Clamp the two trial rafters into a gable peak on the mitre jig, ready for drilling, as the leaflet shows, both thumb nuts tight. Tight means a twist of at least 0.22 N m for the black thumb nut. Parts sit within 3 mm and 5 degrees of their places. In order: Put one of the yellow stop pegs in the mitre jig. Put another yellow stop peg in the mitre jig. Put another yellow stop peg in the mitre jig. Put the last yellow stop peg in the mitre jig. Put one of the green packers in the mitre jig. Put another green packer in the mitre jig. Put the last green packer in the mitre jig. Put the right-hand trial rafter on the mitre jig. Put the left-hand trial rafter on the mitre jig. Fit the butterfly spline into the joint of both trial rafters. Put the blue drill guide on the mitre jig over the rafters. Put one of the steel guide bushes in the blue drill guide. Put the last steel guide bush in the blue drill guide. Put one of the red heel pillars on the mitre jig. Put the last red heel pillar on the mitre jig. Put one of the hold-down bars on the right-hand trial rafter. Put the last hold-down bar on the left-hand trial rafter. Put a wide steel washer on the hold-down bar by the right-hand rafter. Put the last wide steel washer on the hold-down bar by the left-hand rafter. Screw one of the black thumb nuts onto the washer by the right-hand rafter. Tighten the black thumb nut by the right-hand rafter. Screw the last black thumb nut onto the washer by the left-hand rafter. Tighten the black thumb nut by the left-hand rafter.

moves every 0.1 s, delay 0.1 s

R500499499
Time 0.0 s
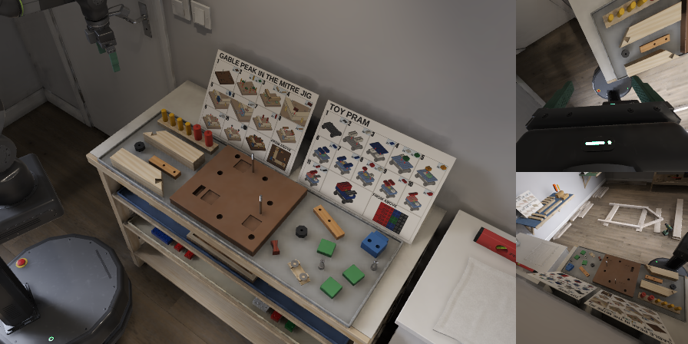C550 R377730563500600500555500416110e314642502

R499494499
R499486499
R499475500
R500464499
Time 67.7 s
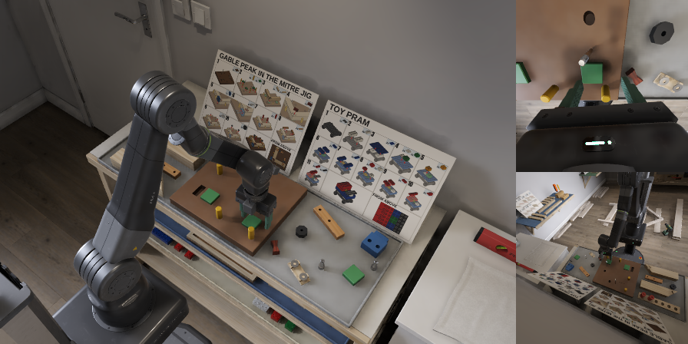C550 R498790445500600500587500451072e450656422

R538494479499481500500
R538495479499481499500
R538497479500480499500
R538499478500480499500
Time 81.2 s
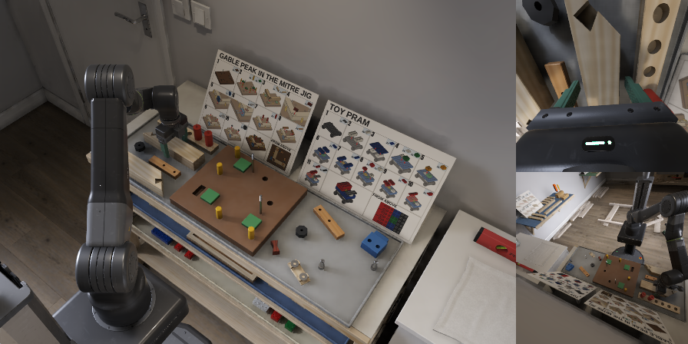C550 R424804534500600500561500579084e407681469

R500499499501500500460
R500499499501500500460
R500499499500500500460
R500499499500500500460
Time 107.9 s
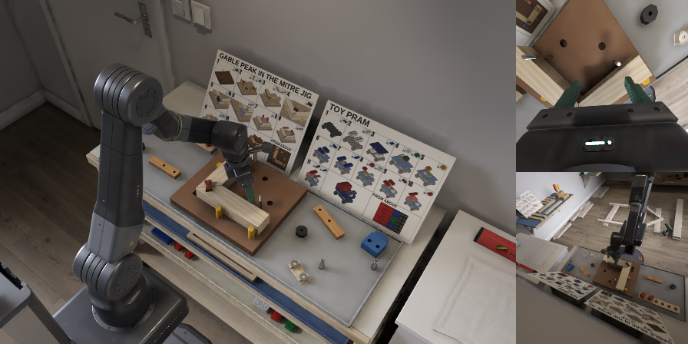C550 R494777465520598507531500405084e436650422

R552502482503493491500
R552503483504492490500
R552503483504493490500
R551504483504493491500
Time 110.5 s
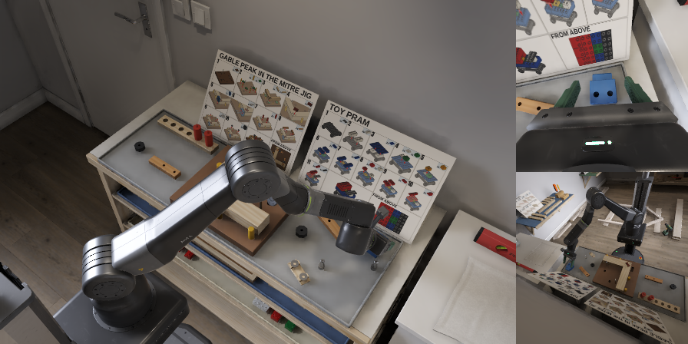C550 R585794435550571550570500429084e492683402

hold
R499506499
R498513499500501500500
R499519499
R499521500
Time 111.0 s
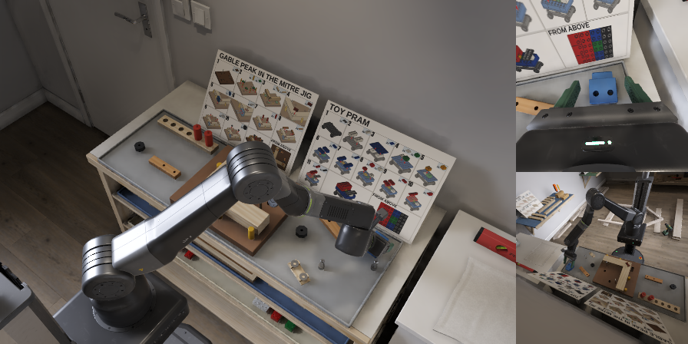C550 R585798435551571549570500428084e494686402

R499518500
R498512499
R498505499
hold
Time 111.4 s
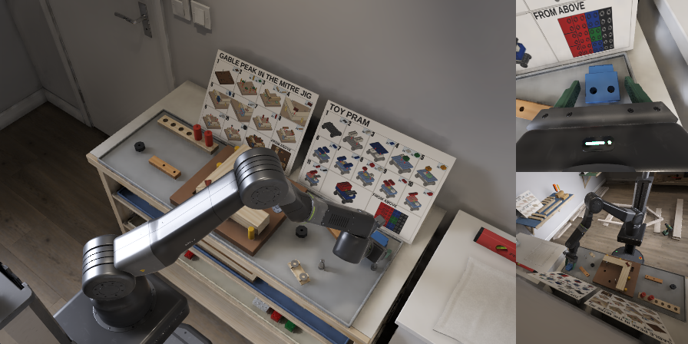C550 R585806434551571549570500428084e496690402

R499499500
R499499500500500500460
R499499500500500500460
R499499500500500500460
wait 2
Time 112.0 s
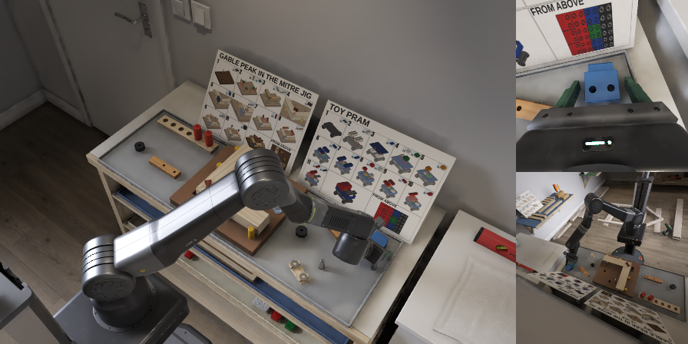C550 R585806435551571549570500428065e497690402

R499498500500500500460
R499498500500500500490
R499498500500500500490
R499499500500500499490
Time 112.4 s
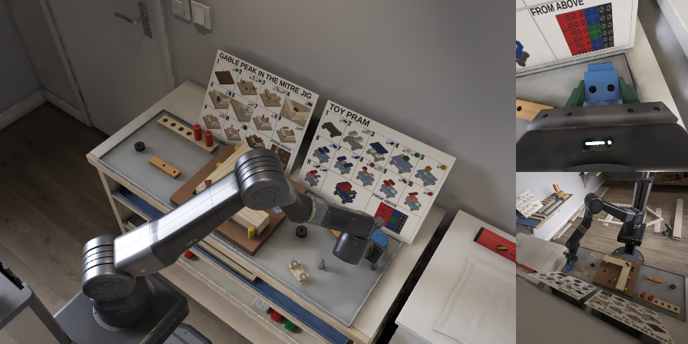C550 R585806435550571549570500428058e497690402

hold
R498499500500500500500
hold
R499498500
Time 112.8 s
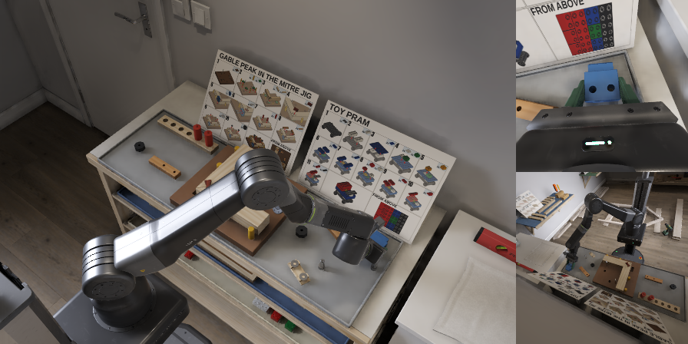C550 R585806435551571549570500428058e496690402

hold
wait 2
R498489500
R496478501499499500500
R486468504497496502500
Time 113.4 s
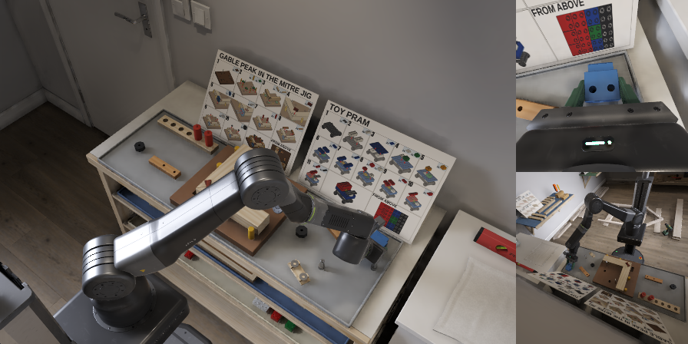C550 R585803435551571549570500428058e494687402

R475463508495492505500
R465463512492489507500
R458469515490487508500
R455475516489486508500
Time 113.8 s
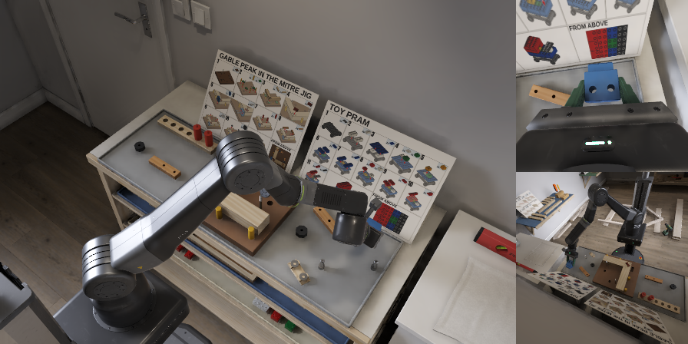C550 R573788439538579548578500438058e483674406

R454480516489485508500
R454483515488485507500
R454485515487485506500
R454487515487485506500
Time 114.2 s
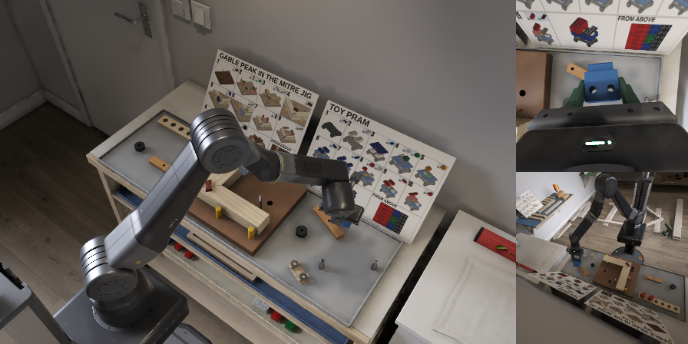C550 R554780446520590540590500456058e471665411

R455488515487485505500
R455489514487485504500
R455490514487485504500
R456491514487485503500
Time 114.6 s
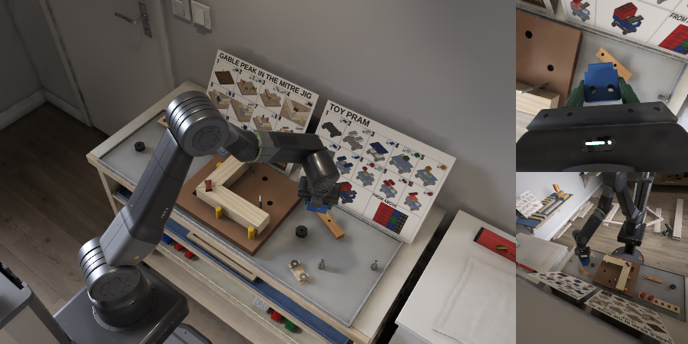C550 R535775452506597524597500478058e461660416

R456492513486485502500
R456493513486485501500
R457493513487485500500
R458493513487485500500
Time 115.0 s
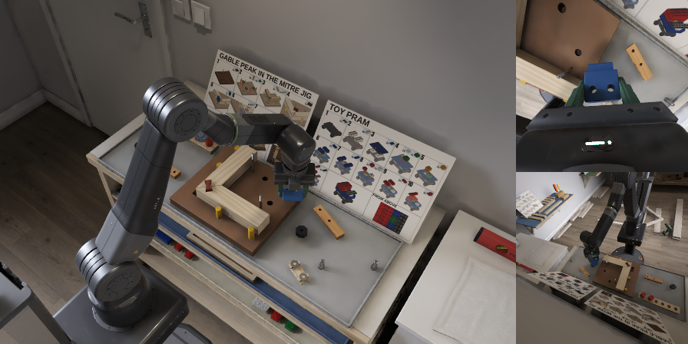C550 R517772458500600505600500500058e450656422

R459494513486486499500
R459495513486485498500
R459495513487485498500
R460495513488486497500
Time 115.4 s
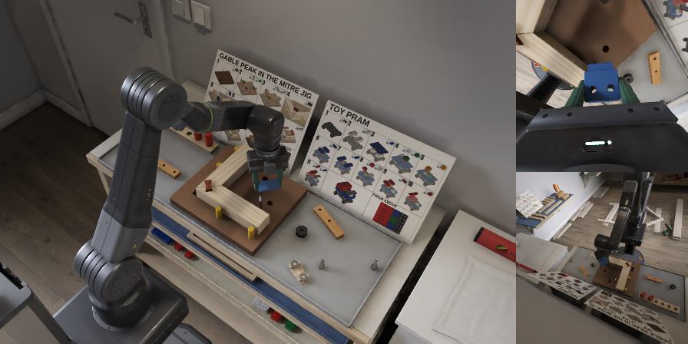C550 R499770464504599484597500523058e439654428

R460497513488486496500
R460498513487485495500
R461498514488485494500
R461499514488486494500
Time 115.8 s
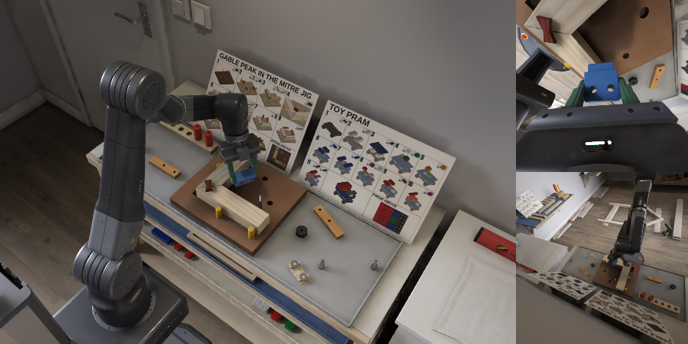C550 R482768470516593468590500544058e428654434

R461499514489486494500
R462501514489485493500
R462502514489485492500
R462505515490486491500
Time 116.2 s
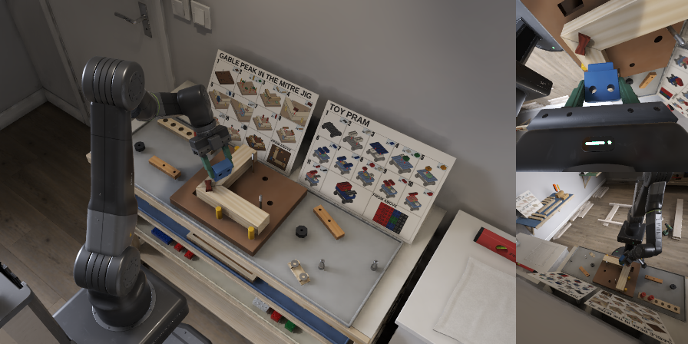C550 R465769477534584458578500563058e417657442

R463508515491486491500
R468514513492487492500
R474521510494490493500
R485530505497494496500
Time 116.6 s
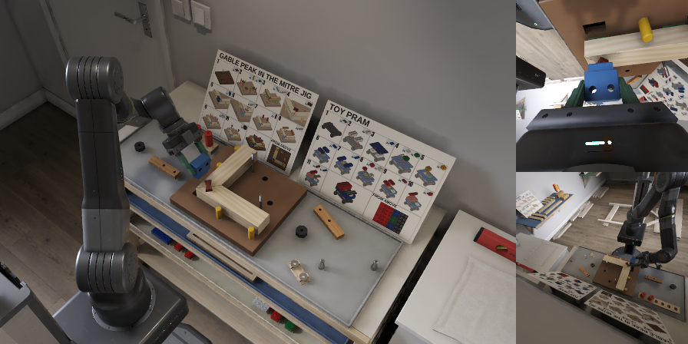C550 R450774484553572456564500577058e405663452

R495535501
R500531499
R501522499
R500511499
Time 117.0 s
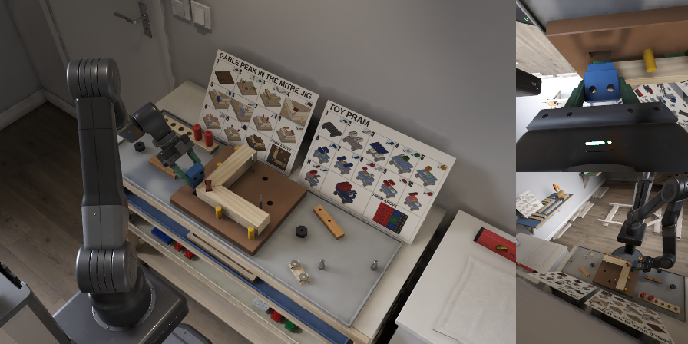C550 R448787485556570456561500579058e404671460

hold
hold
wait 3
R501499498
R502499498
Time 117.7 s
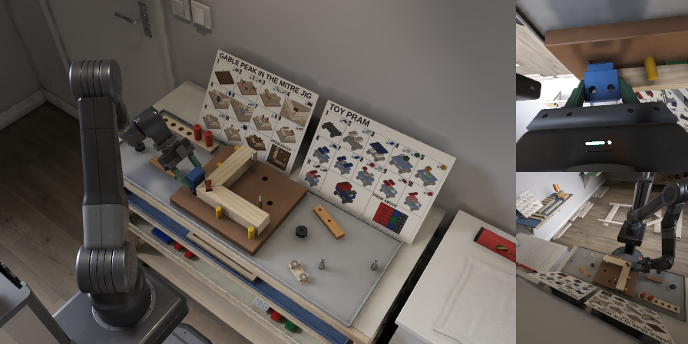C550 R448789485556571457561500579058e404671461

hold
hold
hold
R502504496
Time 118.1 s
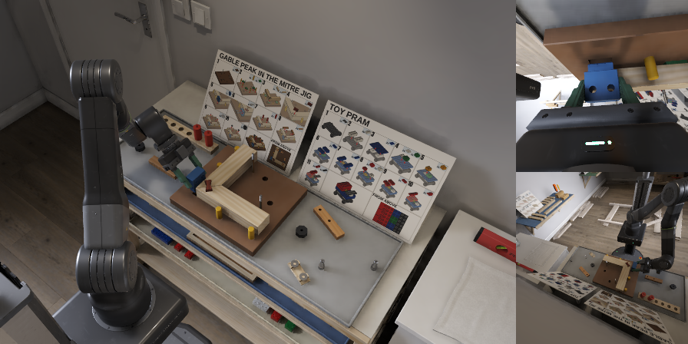C550 R448789484556571457561500579058e404671461

R504508495
R503511496
R501512498
R500512498
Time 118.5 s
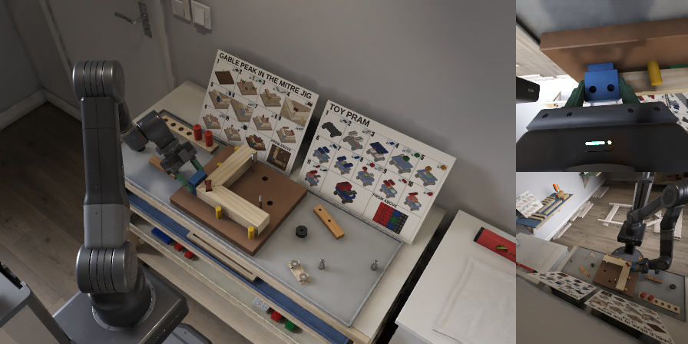C550 R449794484556571457561500579058e404674464

R500511498
R500506498
hold
hold
R500501498500500500510
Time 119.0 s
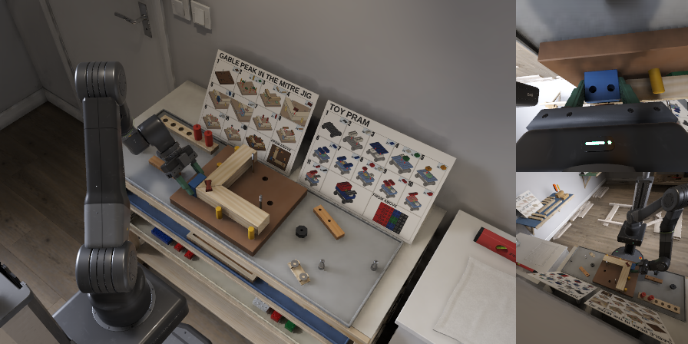C550 R449797484557570457561500579058e404676465

hold
hold
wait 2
R501500499
R497495502
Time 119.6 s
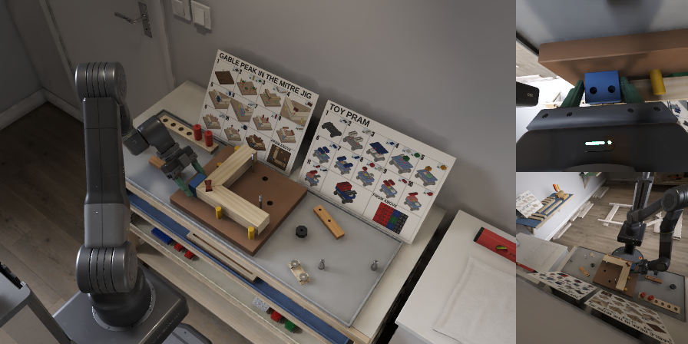C550 R449797483556570457561500579068e404676465

R491488506
R487483508
R487482509
R491478507500500500466
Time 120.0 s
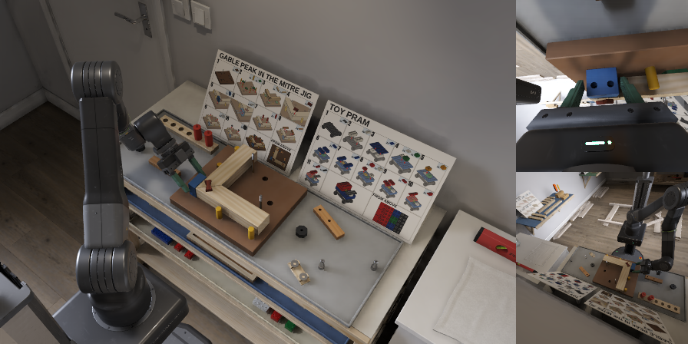C550 R445792486556570457561500579068e401674463

R495474502
R506472496
R519472489499500499500
R532476482
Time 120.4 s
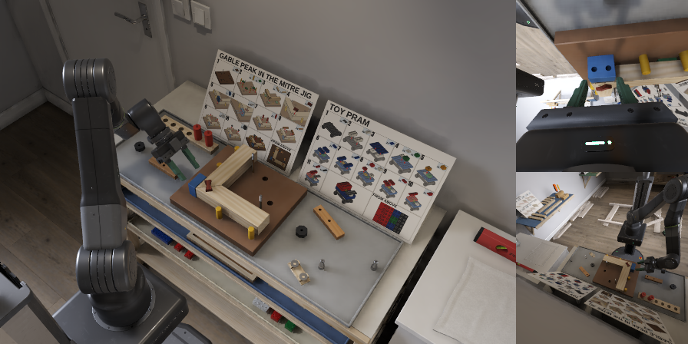C550 R445781487556570457561500579034e403667456

R542483477498501498500
R548489474498500497500
R550492473498500497500
R550495472498500497500
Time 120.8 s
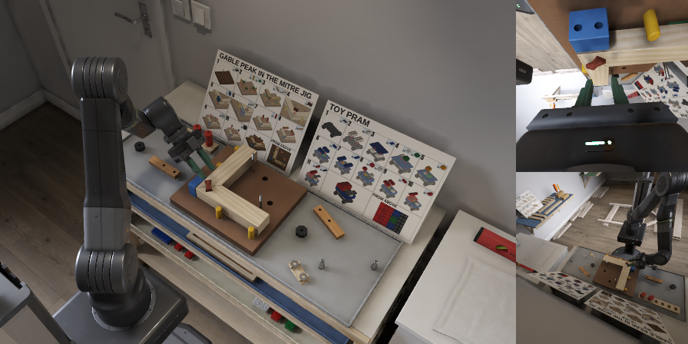C550 R464775477558567455561500579034e414662450

R550497473498500497500
R550498473498499497500
R550499473498499497500
R550500473498500497500
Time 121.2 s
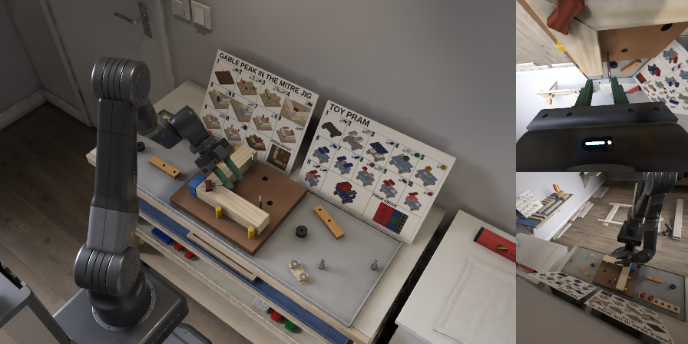C550 R486773466561564453561501579034e427662447

R550502473498500496500
R550503473
R550503473498499497500
R550503473498499497500
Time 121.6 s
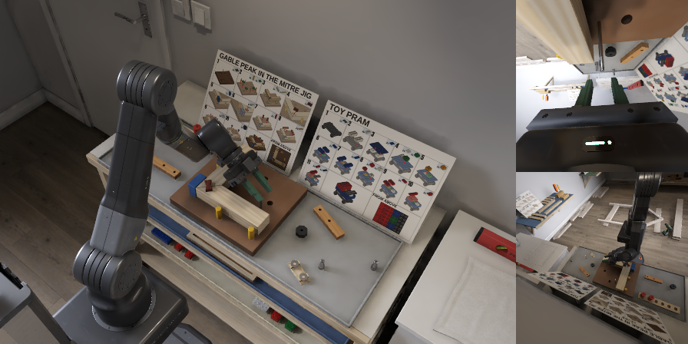C550 R508774454563560451561500579034e442664443

R549504473498500497500
R549504473498500496500
R550505474498500496500
R550506474498499497500
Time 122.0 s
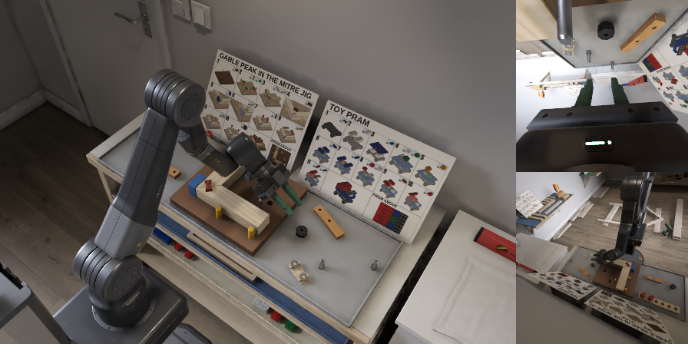C550 R529776442565555448562501579034e457668438

R549507474499499497500
R549508474499500497500
R549509474498500497500
R549510475498499497500
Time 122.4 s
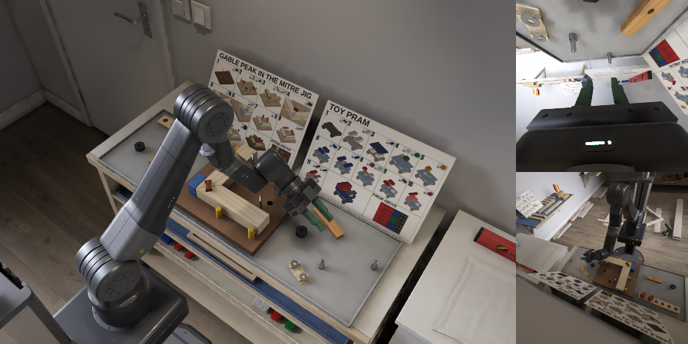C550 R551779431567552447562500579034e472675431

R548511475498499497500
R547513475498500497500
R545516477499499497500
R536517482499499497500
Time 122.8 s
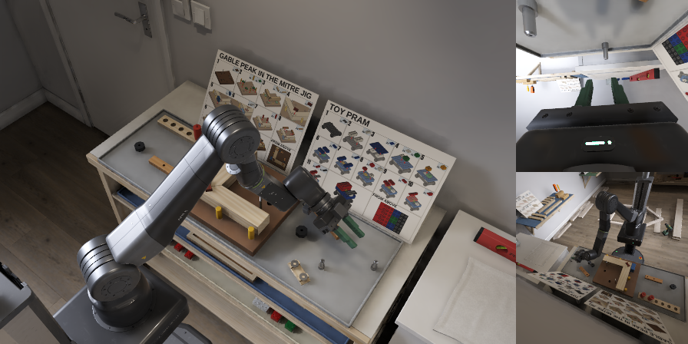C550 R572785419569548445562501579034e486686425

R523516488
R511512494
R503505498
hold
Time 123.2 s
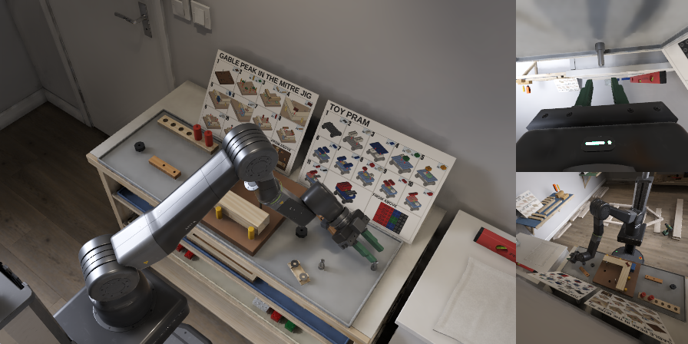C550 R581791415570546445561500579034e491692422

hold
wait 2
R498499501
hold
R498499501
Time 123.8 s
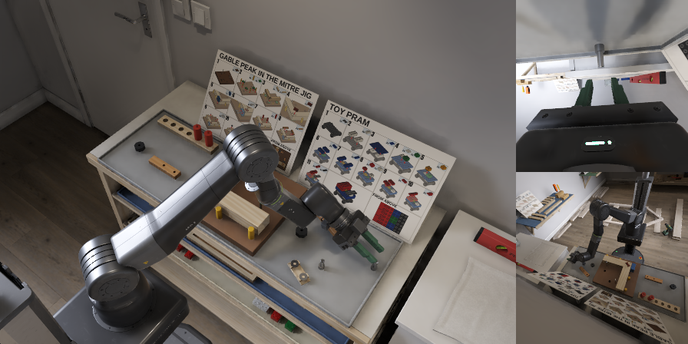C550 R581791415570546446561500579034e491692423

hold
hold
R499506500499500499500
R499513500
R499519500
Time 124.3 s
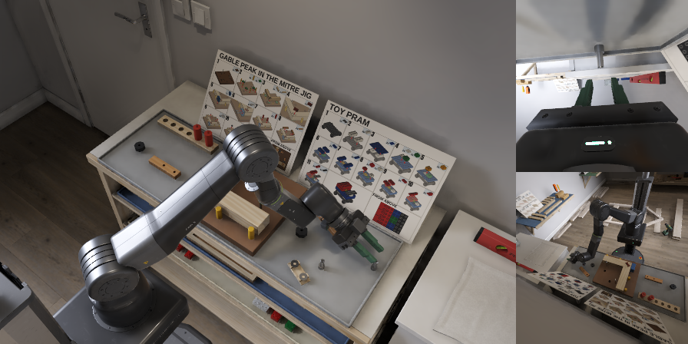C550 R581793415571545445561500579034e492694423

R499520499
R499517499
R499511500
R499505500
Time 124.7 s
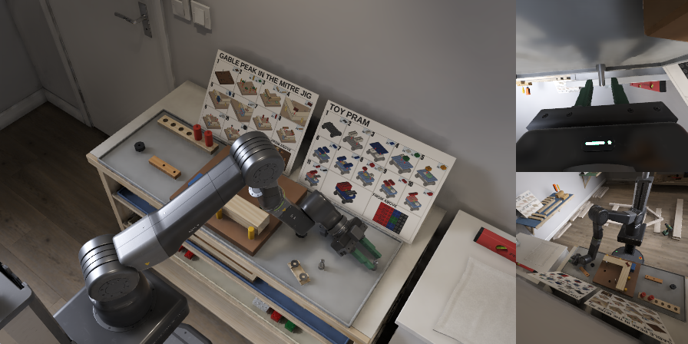C550 R581801415571545445561500579034e495700424

hold
hold
R498499500500500500467
hold
hold
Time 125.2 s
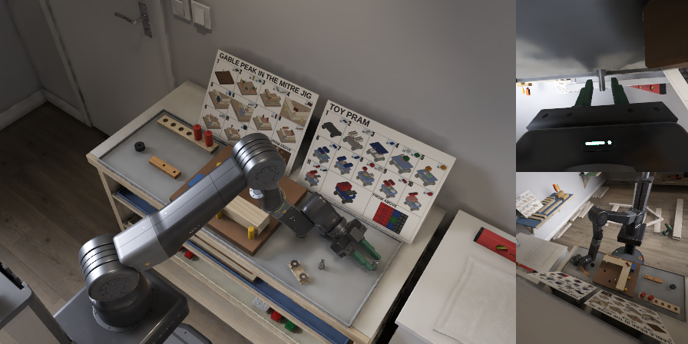C550 R581802415571545445561500579033e495700424

hold
hold
hold
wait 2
R497494500502500502500
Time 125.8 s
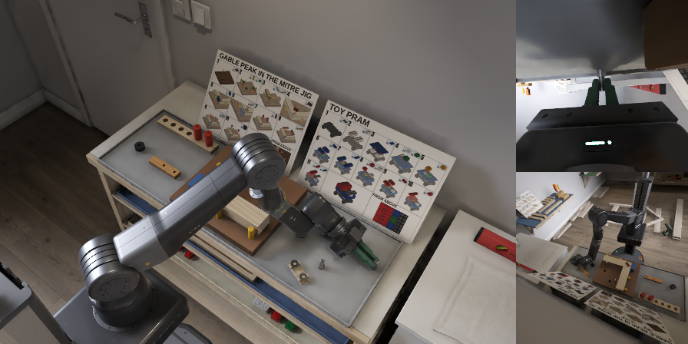C550 R581802415571545445561500579010e495700424

R495490501504500505500
R490490503508500511500
R485494505513500517500
R482495507516501521500
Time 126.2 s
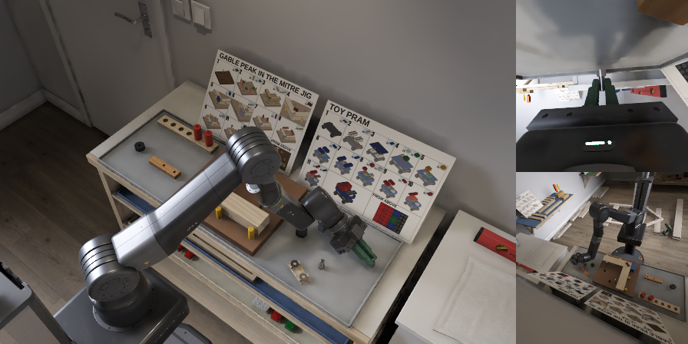C550 R577799416562562452561500579010e490691423

R480497508517501522500
R479498509518500523500
R479499509518500523500
R478499509518500524500
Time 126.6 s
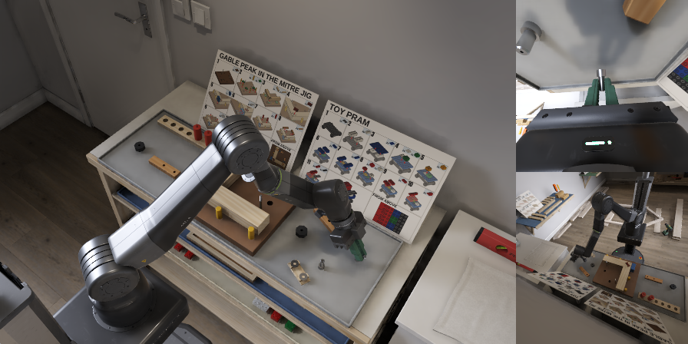C550 R569799420537589472561500579010e485682421

R476500510518500525500
R476500511519500526500
R476501510519500526500
R476501510519500526500
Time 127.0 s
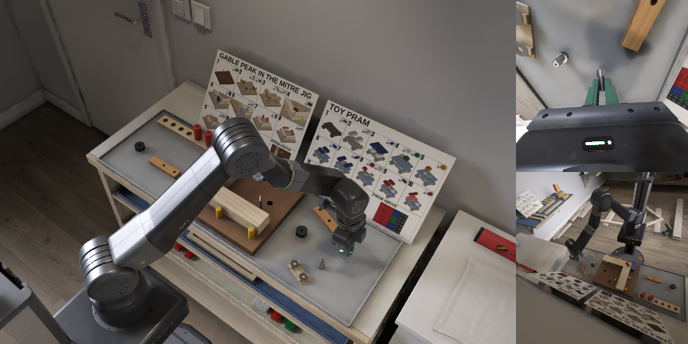C550 R559799424502600499561500579010e487682415

R476501510519500525500
R476503509519500525500
R478505507518500524500
R483510505514500519500
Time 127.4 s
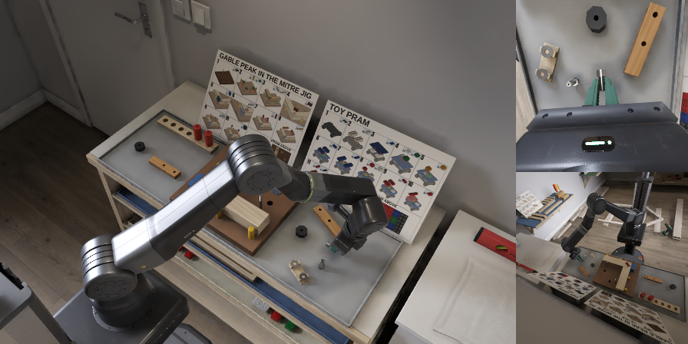C550 R550801429467591526561499579010e495690409

R488513503509500513500
R492513501504500507500
R496510500501500503532
R498506499
